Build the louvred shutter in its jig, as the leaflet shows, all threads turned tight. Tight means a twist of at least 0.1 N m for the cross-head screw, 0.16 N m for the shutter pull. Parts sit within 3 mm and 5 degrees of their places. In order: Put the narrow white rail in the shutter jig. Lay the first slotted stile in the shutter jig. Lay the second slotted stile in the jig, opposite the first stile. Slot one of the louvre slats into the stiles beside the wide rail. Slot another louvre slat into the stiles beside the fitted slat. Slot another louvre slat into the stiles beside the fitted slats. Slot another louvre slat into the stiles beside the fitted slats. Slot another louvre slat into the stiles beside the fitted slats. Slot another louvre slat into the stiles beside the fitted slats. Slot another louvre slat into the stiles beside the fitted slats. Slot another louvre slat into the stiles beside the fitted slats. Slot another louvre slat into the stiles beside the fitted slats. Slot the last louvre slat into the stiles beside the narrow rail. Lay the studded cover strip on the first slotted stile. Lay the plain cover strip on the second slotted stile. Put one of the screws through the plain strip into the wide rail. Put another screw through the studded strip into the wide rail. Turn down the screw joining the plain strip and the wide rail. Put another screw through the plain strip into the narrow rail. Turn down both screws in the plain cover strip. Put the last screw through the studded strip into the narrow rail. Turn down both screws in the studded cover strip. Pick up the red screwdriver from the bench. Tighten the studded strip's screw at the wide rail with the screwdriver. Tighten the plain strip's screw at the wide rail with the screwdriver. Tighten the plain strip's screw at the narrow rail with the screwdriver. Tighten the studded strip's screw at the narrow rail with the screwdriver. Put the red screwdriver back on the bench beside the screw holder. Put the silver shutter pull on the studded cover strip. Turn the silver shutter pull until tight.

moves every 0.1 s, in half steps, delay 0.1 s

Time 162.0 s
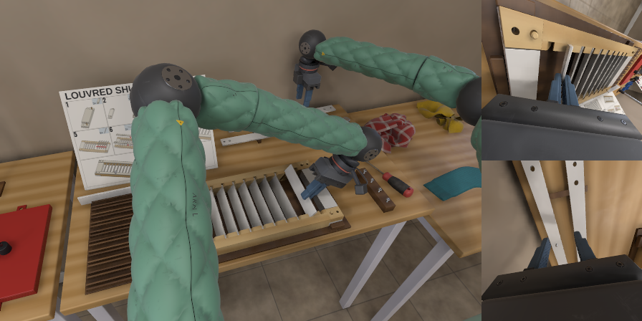C545 R559661489499600499531500405047e641597391 L545673384444582488421443478005e467572355

L483516495496498501500e500520506
L485514494
L487512494
L491506495
hold
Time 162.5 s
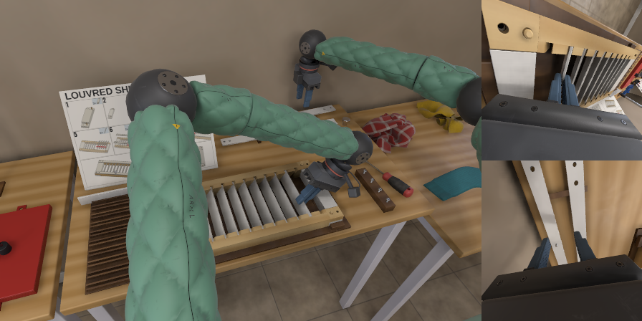C545 R559661489499600500531500405047e641597391 L542678383445582485421443478005e465575355

hold
L497496497500500500510
L497496497500500500509
hold
hold
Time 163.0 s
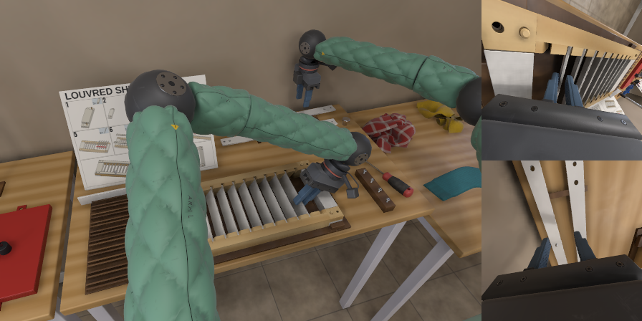C545 R559661489499600500531500405047e641597391 L542678383445582484421443478014e465575355

L500494500
L512480501
L520462504
L508450507501506498500
L486446511502514494500
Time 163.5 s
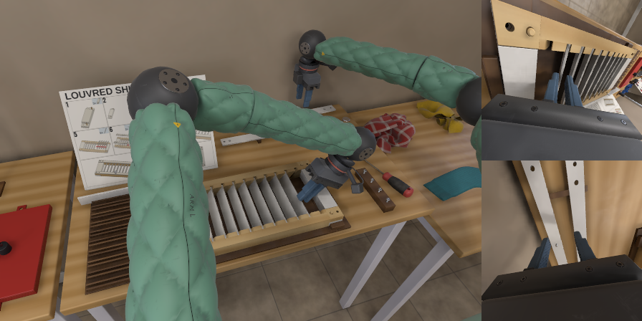C545 R559661489499600499531500405047e641597391 L544673384445582485421443478014e466574355

L445462511503522490500e443482481
L410482507503528490500e410486472
L392494506501530488500e393498467
L392496506500530487500e390506462
L394496506500532487500e390506455
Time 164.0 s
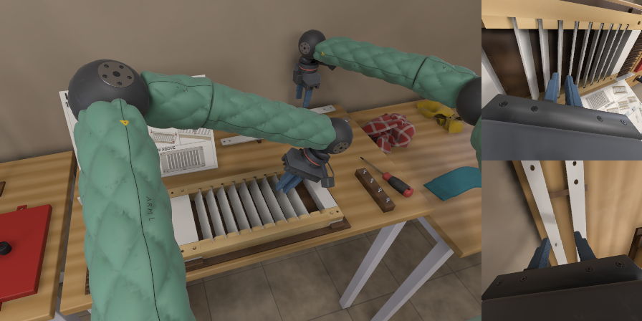C545 R558661489499600500531500405047e641597392 L525667387451587498413451497014e448567347

L398496506501532490500
L394494505499530489500
L395494503497530489500
L394494505497530489500e394520434
L394496505497532489500e400520429
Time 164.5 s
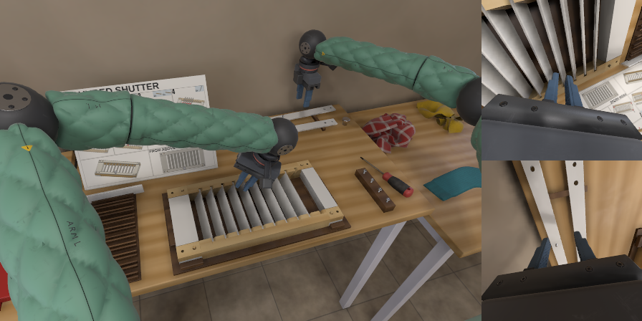C545 R559661489499600500531500405047e642597391 L497666389462592510411461523014e417568332

L397494503497530489500e408524429
L395494503495530488500e406528422
L397494503495530488500e419532426
L397496503495532490500e426534426
L395494503494532492500e433536428
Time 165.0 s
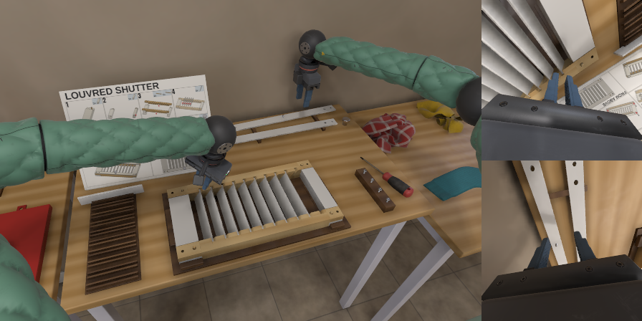C545 R559661489499600500531500405047e642597391 L470666391476596515418472550014e391572310

L396494501492530491500e441534431
L396496501492530491500e448532435
L398494501492530491500e457532441
L396494501492532491500e463532448
L398494499492532493500e470530454
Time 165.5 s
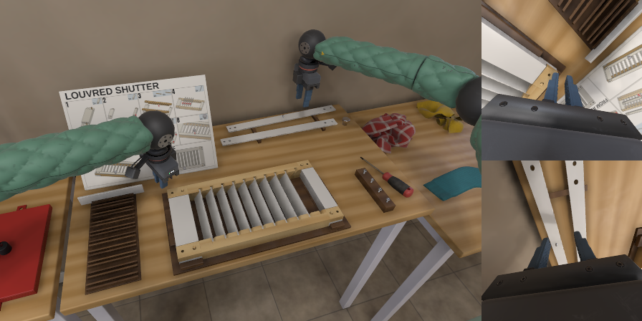C545 R558661488500600500531500405047e642597391 L442665392488598513434483573014e374579288

L396494501492530493500e476528462
L396494501489530495500e481526472
L398494499489530495500e487524482
L404494499491530495500e491522489
L411494499490528497500e495518496
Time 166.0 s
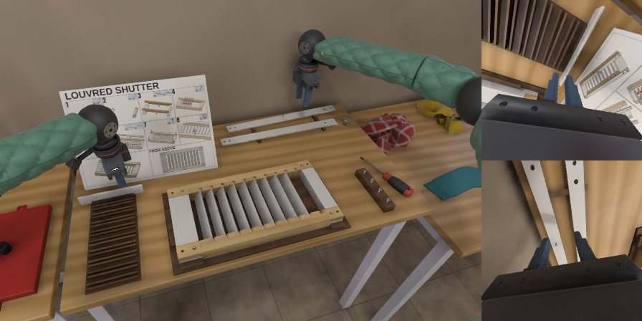C545 R558661489500600500531500405047e642597391 L413664392498600506456494590014e367585274

L425496499492524498500e500512506
L442508500494518498500
L461520499496512501503
L482524499498506501500
L494520500
